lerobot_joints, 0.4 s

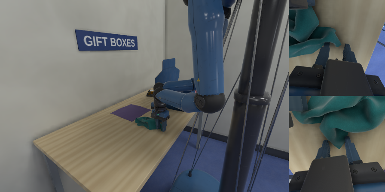R joints -36 -1 88 3 -85 -59, 356 2 20, 0 6 -100, 100 10 0, 38. L joints -28 -19 104 3 -85 -70, 284 96 21, -1 -5 -100, -99 13 1, 34. Torso joints 797. Base. Camera -65 743 471, 56 -77 -31, -82 -57 -4
{"right_j1.pos": -36.5, "right_j2.pos": -1.2, "right_j3.pos": 88.1, "right_j4.pos": 2.7, "right_j5.pos": -85.2, "right_j6.pos": -59.2, "right_grip.pos": 41, "left_j1.pos": -27.6, "left_j2.pos": -18.6, "left_j3.pos": 104.1, "left_j4.pos": 3.1, "left_j5.pos": -84.7, "left_j6.pos": -69.8, "left_grip.pos": 37, "t1.pos": 797.1, "forward.pos": 0.0, "left.pos": 0.0, "turn_left.pos": 0.0}

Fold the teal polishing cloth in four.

{"right_j1.pos": -36.5, "right_j2.pos": -0.8, "right_j3.pos": 86.1, "right_j4.pos": 2.6, "right_j5.pos": -83.6, "right_j6.pos": -59.5, "right_grip.pos": 41, "left_j1.pos": -27.7, "left_j2.pos": -18.5, "left_j3.pos": 102.5, "left_j4.pos": 2.9, "left_j5.pos": -82.8, "left_j6.pos": -69.7, "left_grip.pos": 33, "t1.pos": 797.1, "forward.pos": -0.1, "left.pos": 0.0, "turn_left.pos": 0.0}
